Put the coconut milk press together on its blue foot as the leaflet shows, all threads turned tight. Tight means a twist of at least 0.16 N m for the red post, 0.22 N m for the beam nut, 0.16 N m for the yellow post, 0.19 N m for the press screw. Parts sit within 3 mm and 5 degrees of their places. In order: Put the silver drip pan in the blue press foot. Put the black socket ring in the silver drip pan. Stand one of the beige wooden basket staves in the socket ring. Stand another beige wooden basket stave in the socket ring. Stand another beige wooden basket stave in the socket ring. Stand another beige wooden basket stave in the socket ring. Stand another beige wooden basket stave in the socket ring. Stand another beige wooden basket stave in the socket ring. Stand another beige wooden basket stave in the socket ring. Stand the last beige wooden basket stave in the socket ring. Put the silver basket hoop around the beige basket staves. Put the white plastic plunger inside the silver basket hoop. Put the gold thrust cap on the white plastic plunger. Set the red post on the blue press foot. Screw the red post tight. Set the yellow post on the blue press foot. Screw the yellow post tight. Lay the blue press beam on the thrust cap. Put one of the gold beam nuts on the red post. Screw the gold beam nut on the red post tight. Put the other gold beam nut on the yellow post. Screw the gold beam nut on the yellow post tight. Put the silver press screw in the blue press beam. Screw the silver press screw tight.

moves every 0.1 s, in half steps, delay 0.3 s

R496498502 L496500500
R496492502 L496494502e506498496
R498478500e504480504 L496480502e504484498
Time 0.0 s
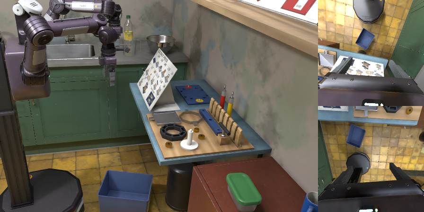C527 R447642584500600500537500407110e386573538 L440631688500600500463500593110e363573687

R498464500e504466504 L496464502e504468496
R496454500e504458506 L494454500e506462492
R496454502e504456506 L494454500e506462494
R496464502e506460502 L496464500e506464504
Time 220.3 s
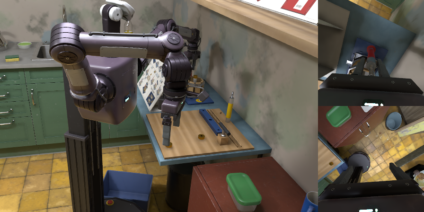C527 R516628448500600500470500405110e440559450 L563676729500600500585500553036e514591660

hold
hold
hold
hold
hold
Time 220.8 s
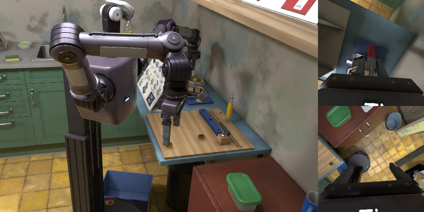C527 R516628448500600500470500405110e440559450 L563676728500600500585500553026e514591660

L496496499500508500500
L496496499500548500500
L496496499500590500500
L496496499500608500500
L496496499500610500500
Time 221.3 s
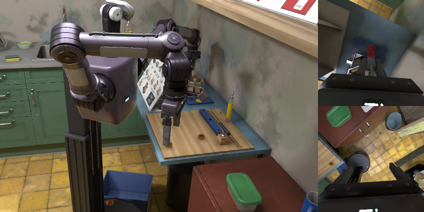C527 R516628448500600500470500405110e440559450 L563676729500600500586500551025e514591660

L497496497500610500500
L499496499500610500500
L499496499500610500500
L499496499500610500500
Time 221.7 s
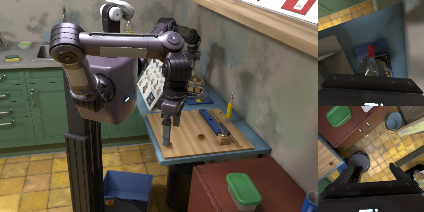C527 R516628448500600500470500405110e440559450 L562676729500600500597500477025e514588659

L499496499500610500500
L499496499500610500500e506508500
L499496499500610500500
L499496496500610500500
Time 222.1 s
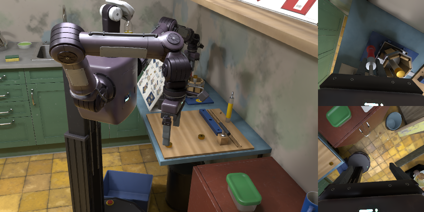C527 R516628448500600500470500405110e440559450 L562676729500600500546500411025e516589658

L499496496500612500500
L499496496500610500500
L499496496500610500500
L499496496500610500500
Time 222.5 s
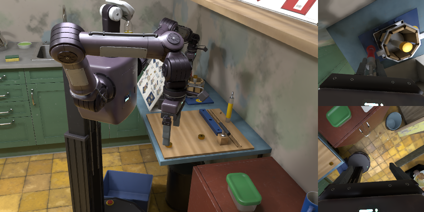C527 R516628448500600500470500405110e440559450 L562676729500600500463500407025e517591658

L497496494500610500500
L497496494500610500500
L497496494500610500500
L497496494500610500500
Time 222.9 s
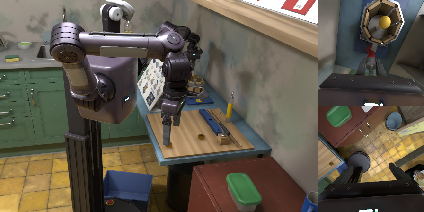C527 R516628448500600500470500405110e440559450 L562676729500600500406500467025e518596660

L497496494501610499500
L497496494501610499500
L496496496500612500500
L496496496500602500500
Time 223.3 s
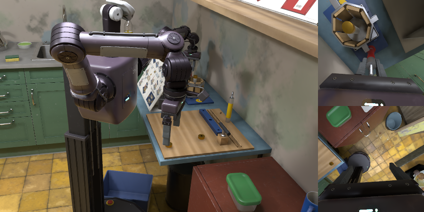C527 R516628448500600500470500405110e440559450 L563676729500600500413500549025e516605664

L496496496500562500500
L496496496500520500500
hold
L496496496500500500500
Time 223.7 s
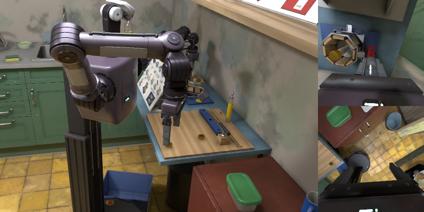C527 R516628448500600500470500405110e440559450 L563676729500600500478500598025e514610666

hold
L496496496500500500511
hold
hold
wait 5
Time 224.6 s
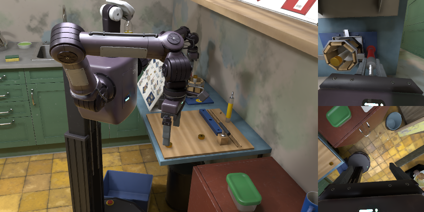C527 R516628448500600500470500405110e440559450 L563676729500600500487500599025e513611667

L496498499500492500500
L497498497500452500500
L497498497500410500500
L496498499501392499500e508482491
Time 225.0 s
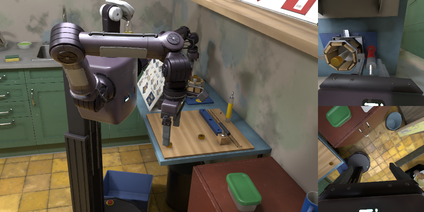C527 R516628448500600500470500405110e440559450 L563676729500600500487500599036e513611667

L496498496501390499500
L496498496500390500500
L497496497499390499500
L496496499500388500500
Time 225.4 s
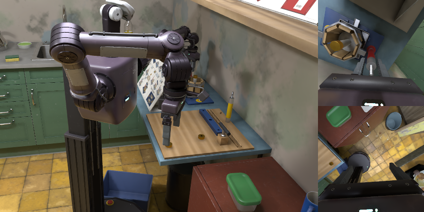C527 R516628448500600500470500405110e440559450 L563676729500600500435500576036e515608665

L496498499500390500500
L496498499500390500500
L496498499500390500500
L499496499501390499500
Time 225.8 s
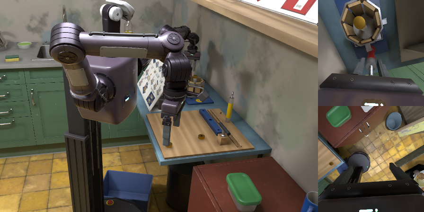C527 R516628448500600500470500405110e440559450 L563676729500600500400500501036e517600662

L499496499501392499500
L497496497500390500500
L497498497500390500500
L496498499500390500500
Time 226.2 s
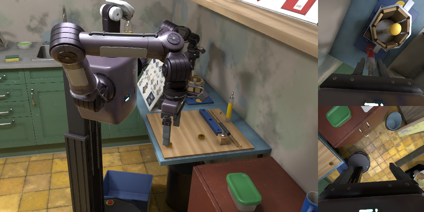C527 R516628448500600500470500405110e440559450 L562676729500600500434500425036e518593659

L497498500500390500500
L499496499500390500500
L499498499501390501500
L497496500501392501500
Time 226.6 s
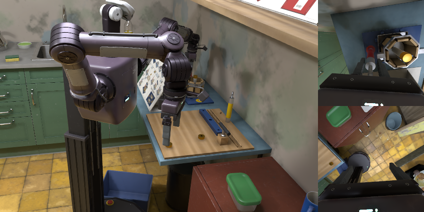C527 R516628448500600500470500405110e440559450 L562676728500600500513500401036e516589658

L496498499500392500500
L496498499500390500500
L496498499500390500500
L499498499500390500500
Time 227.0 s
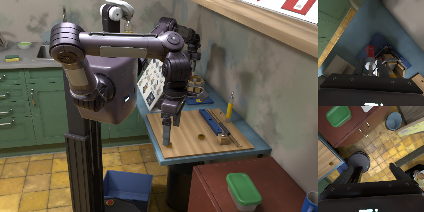C527 R516628448500600500470500405110e440559450 L563676729500600500583500445036e515588658

L497498497500398500500
L496498499501438501500
L496496499501480501500
hold
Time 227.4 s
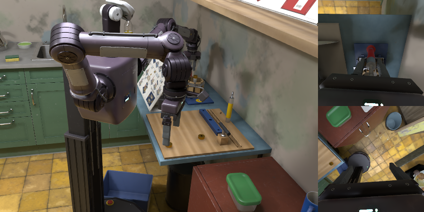C527 R516628448500600500470500405110e440559450 L563676729500600499596500527036e514590660

hold
L497498497500500500478
hold
hold
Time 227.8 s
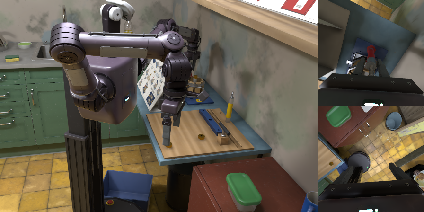C527 R516628448500600500470500405110e440559450 L562676729500600500585500552036e514591660

hold
hold
hold
L496498499499508499500
L496498499499548499500
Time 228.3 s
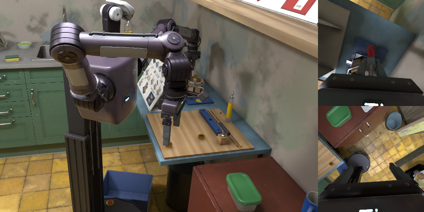C527 R516628448500600500470500405110e440559450 L563676729500600500585500553025e514591660

L496498499500590500500
L496498499500608500500
L496498499500610500500
L497498497500610500500
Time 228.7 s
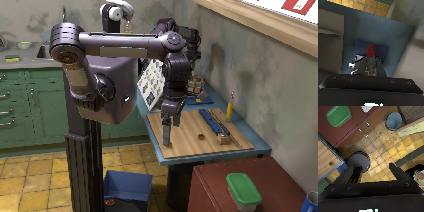C527 R516628448500600500470500405110e440559450 L563676729500600500596500529025e514590660

L497498497500610500500
L499498499500610500500
L499498499500610500500
L497498497500610500500
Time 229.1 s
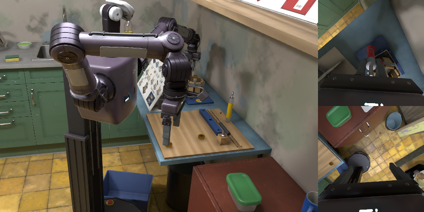C527 R516628448500600500470500405110e440559450 L562676729500600500585500447025e515588658

L499498499500610500500e506508500
L497498497500610500500
L497498497500610500500
L497498497500610500500
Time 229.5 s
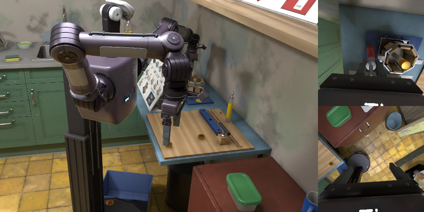C527 R516628448500600500470500405110e440559450 L562676729500600500516500401025e516590658

L499498496500610500500
L499498496500610500500
L499498496500612500500
L497498494500610500500
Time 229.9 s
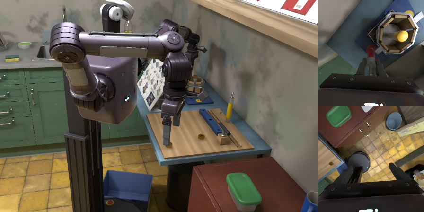C527 R516628448500600500470500405110e440559450 L562676729500600500436500423025e517592659

L497498494500610500500
L497498494500610500500
L497498494500610500500
L497498494501610499500
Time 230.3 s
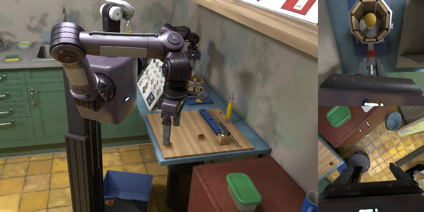C527 R516628448500600500470500405110e440559450 L563676729500600500400500498025e518599661

L496498496501612499500
L496498496500610500500
L496498496500602500500
L496498496500562500500
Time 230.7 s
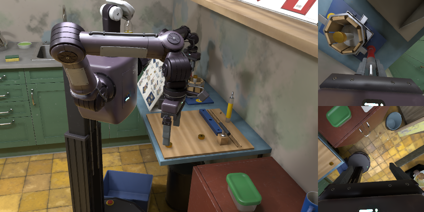C527 R516628448500600500470500405110e440559450 L563676729500600500433500574025e515607665

L496498496500520500500
hold
hold
L496498496500498500511
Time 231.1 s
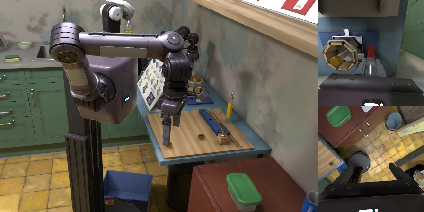C527 R516628448500600500470500405110e440559449 L563676729500600500487500599025e513611667

hold
hold
hold
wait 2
L497498497500472500500
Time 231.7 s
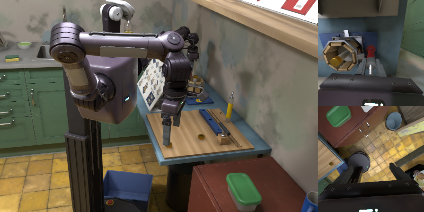C527 R516628448500600500470500405110e440559449 L563676729500600500488500599032e513611667

L497498497500426500500
L497496497501396499500e507486493
L497496497501388499500
L496498499499386499500
